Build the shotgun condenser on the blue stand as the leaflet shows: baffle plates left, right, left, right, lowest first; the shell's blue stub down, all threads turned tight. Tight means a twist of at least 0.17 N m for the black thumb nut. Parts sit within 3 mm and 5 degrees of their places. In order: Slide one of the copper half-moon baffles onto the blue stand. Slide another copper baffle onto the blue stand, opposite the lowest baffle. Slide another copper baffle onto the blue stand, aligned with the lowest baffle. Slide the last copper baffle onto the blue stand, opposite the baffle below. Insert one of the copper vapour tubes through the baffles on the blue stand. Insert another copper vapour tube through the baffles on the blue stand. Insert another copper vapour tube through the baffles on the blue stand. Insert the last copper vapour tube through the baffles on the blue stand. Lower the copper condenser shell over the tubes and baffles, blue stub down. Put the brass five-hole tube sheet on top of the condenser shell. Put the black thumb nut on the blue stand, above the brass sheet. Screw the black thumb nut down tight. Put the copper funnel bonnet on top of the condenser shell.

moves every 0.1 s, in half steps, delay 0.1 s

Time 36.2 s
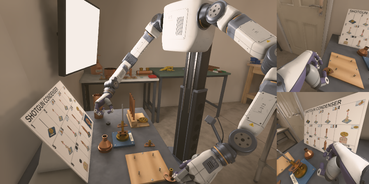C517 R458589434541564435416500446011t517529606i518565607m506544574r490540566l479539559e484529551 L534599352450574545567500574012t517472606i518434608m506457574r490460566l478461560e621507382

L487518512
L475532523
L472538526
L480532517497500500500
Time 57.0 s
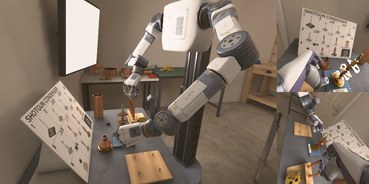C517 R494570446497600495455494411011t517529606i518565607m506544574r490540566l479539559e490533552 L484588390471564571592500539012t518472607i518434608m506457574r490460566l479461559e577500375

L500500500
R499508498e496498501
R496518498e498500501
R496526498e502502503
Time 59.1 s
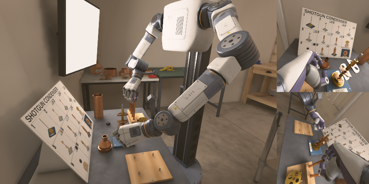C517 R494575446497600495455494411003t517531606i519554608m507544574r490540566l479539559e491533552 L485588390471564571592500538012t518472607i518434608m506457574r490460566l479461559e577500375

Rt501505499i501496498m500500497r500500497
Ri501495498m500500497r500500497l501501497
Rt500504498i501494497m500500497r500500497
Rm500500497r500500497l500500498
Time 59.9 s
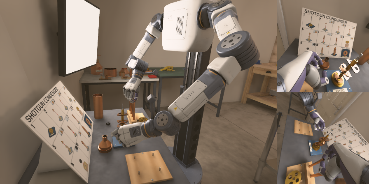C517 R494575446497600495455494411000t518534606i519554608m507544567r491540559l479540553e490533552 L485588390471564571592500539012t518472607i518434608m506457574r490460566l479461559e577500375

R499438498m500500497l500501498
R496436495500498500500r499501499
R482434486500486500500
R469436475500476500500m500501499r499501499l500501499e445460476
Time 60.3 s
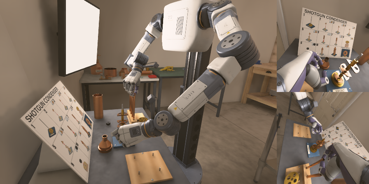C517 R493562445497600495456494410000t518534606i519554608m507544564r490541557l478541551e486530550 L485588390471564571592500539012t518472607i518434608m506457574r490460566l479461559e577500375

R458436466500468500500r500502499
R453438460500464500500
R453440453500462500500t500505497i502493496
R455448446500462500500
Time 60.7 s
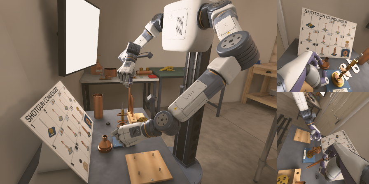C517 R485549438498600494478494403000t518534606i519554608m507545563r490543556l478542551e474519543 L484588390471564571592500538012t518472607i518434608m506457574r490460566l479461559e577500375

R458458436500462500500i501493496
R461472430500462497500t500506497i500492495
R463484423499462498500
R469494421500462500500
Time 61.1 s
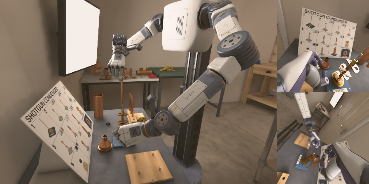C517 R476541425500600495506495400000t518534606i519554608m507545563r490543556l478542550e468510529 L485588390471564571592500539012t518472607i518434608m506457574r490460566l479461559e577500375

R486498423500462500500
R505498429498462501500
R524500452498468501500
R534500475498478501500
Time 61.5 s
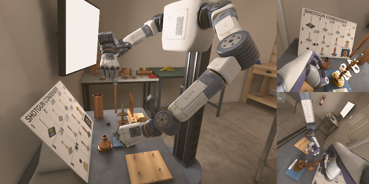C517 R474541409502600495532494405000t517534606i519554608m507545563r490543556l478542550e470504513 L485588390471564571592500539012t518472607i518434608m506457574r490460566l479461559e577500375

R524502492500488500500
hold
hold
hold
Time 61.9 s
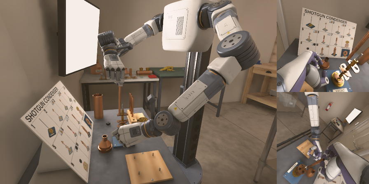C517 R479541407502600495539495408000t517534606i519554608m507545563r490543556l478542550e471504511 L485588390471564571592500538012t518472607i518434608m506457574r490460566l479461559e577500375

hold
hold
hold
R500502500
R500508500500500497500
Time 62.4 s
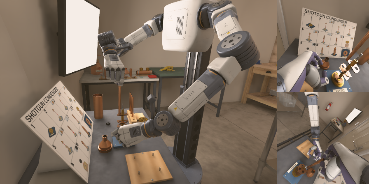C517 R478541407502600495539494408000t517534606i519554608m507545563r490543556l478542550e471505512 L485588390471564571592500539012t518472607i518434608m506457574r490460566l479461559e577500375

R500514500
R500522500
R501528502
R502532503
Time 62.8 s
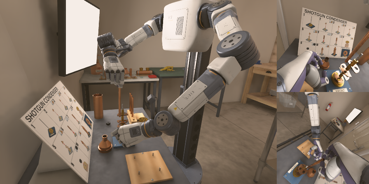C517 R479545407503600495539494408000t517534606i519554608m507545563r490543556l478542550e472506512 L485588390471564571592500539012t518472607i518434608m506457574r490460566l479461559e577500375

R501528504
R500518503
hold
hold
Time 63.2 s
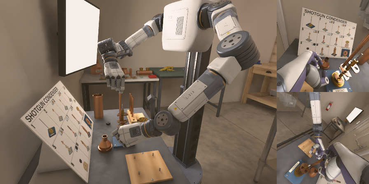C517 R479549408503600495539494408000t517534606i519554608m507545563r490543556l478542550e473508512 L485588390471564571592500539012t518472607i518434608m506457574r490460566l479461559e577500375

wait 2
R500502500
R500506500
R500512500
R500512500
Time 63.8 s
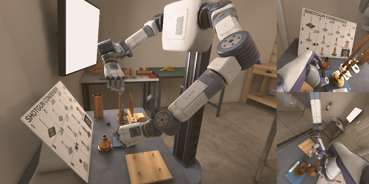C517 R479551408503600495539494408000t517534606i519554608m507545563r490543556l478542550e473509512 L485588390471564571592500539012t518472607i518434608m506457574r490460566l479461559e577500375

R500508500
hold
hold
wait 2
R502506499
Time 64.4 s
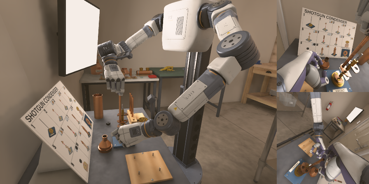C517 R479552408503600495539494408000t517534606i519554608m507545563r490543556l478542550e473509512 L485588390471564571592500539012t518472607i518434608m506457574r490460566l479461559e577500375

R504512499
R504518499
R502518499
R500518500
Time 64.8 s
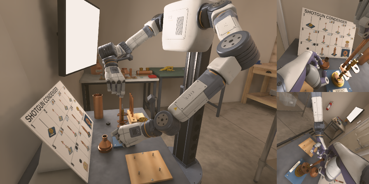C517 R479555408503600495539494408000t517534606i519554608m507545563r490543556l478542550e474510512 L485588390471564571592500539012t518472607i518434608m506457574r490460566l479461559e577500375

R500518500
R500522500
R500528500
R500534500
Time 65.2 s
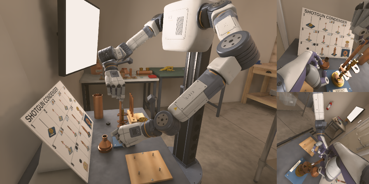C517 R479559408503600495539494408000t517534606i519554608m507545563r490543556l478542550e476512512 L485588390471564571592500539012t518472607i518434608m506457574r490460566l479461559e577500375

R500534500
R500522500
hold
R500500500
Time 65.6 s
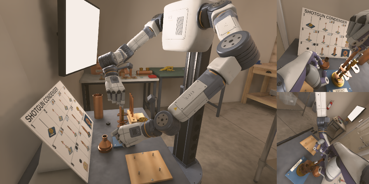C517 R479564408504600495539494408000t517534606i519554608m507545563r490543556l478542550e477513512 L485588390471564571592500539012t518472607i518434608m506457574r490460566l479461559e577500375

hold
hold
R500504500499500498500
R499508498
R499512498502500499500
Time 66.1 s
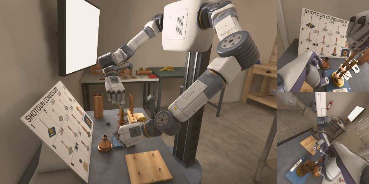C517 R479565408504600495539493408000t517534606i519554608m507545563r490543556l478542550e478514512 L485588390471564571592500539012t518472607i518434608m506457574r490460566l479461559e577500375

R500512500
hold
hold
R500500500
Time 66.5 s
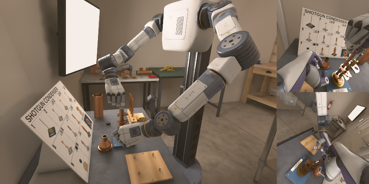C517 R479567408504600496539494408000t517534606i519554608m507545563r490543556l478542550e478514511 L485588390471564571592500539012t518472607i518434608m506457574r490460566l479461559e577500375

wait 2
R500504500499500498500
R500508500
R498512501499500498500
R500512500
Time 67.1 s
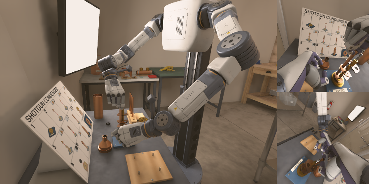C517 R479568408505600495539493408000t517534606i519554608m507545563r490543556l478542550e479515511 L485588390471564571592500539012t518472607i518434608m506457574r490460566l479461559e577500375

R500514500
R500516500
hold
R500504500
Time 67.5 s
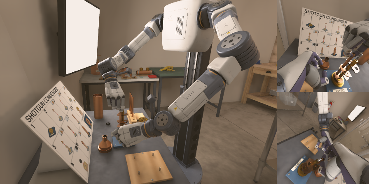C517 R479571408505600495539493408000t517534606i519554608m507545563r490543556l478542550e480515511 L485588390471564571592500539012t518472607i518434608m506457574r490460566l479461559e577500375

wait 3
Rt500503498i501496498
Rt500500499i500499500
Rt500498500i500502500
Rt500495501i499504499
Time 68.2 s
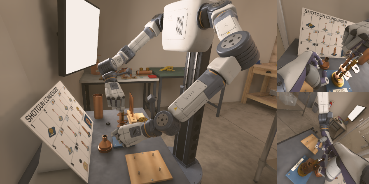C517 R479571408505600495539493408001t517534606i519555608m507545563r490543556l478542550e480516511 L485588390471564571592500539012t518472607i518434608m506457574r490460566l479461559e577500375

Rt500495500i499505499
Rt500497500i499506500m500500501r500499501l500500501
Rt500501500m500499505r500498504l500498504
Rm500500506r500499503l501497504
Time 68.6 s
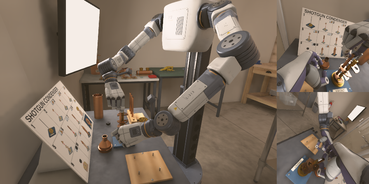C517 R479571408505600495539493408009t517529606i518561608m507545564r490542557l478542551e480516511 L485588390471564571592500539012t518472607i518434608m506457574r490460566l479461559e577500375

Rt500502500m500500506r500499506l500499503
Rm499500506r500499505l501498503
Rm499499505r500500504l501498503
Rr500500502l501499503
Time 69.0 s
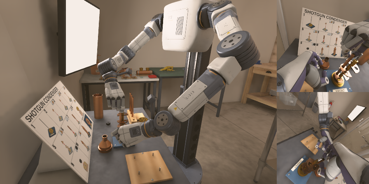C517 R479571408505600495539493408008t517531607i518562608m507544571r490541563l478540555e480516511 L485588390471564571592500539012t518472607i518434608m506457574r490460566l479461559e577500375

Rr500500502
R500496500m500500501
R500476500l500500501
R500452503500504500500t500498500i500502500e478484514
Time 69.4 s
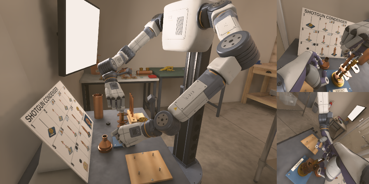C517 R479571408505600495539493408007t517531606i518563608m506543574r490541565l479538558e479515511 L485588390471564571592500539012t518472607i518434608m506457574r490460566l479461559e577500375

R505440521498516501500l500501501
R513446545500530500500t500498500
R521466572500544500500
R524484587500554500500
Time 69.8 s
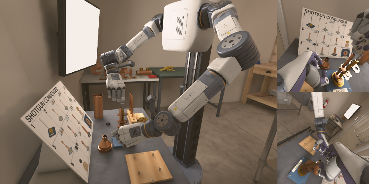C517 R481559414504600494525493403010t517529606i518564608m506543574r490541566l479539559e474516524 L485588390471564571592500539012t518472607i518434608m506457574r490460566l479461559e577500375

R529510593500558500500
R530524595502558499500
R530534595503558500500
R526534593501558502500
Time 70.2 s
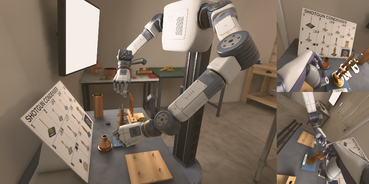C517 R486562433501600493484493401010t517529606i518565608m506543574r490541566l479539559e480526544 L485588390471564571592500539012t518472607i518434608m506457574r490460566l479461559e577500375

R528534591501558502500
R525530584501554502500
R519524566503542500500
R513520548503530500500
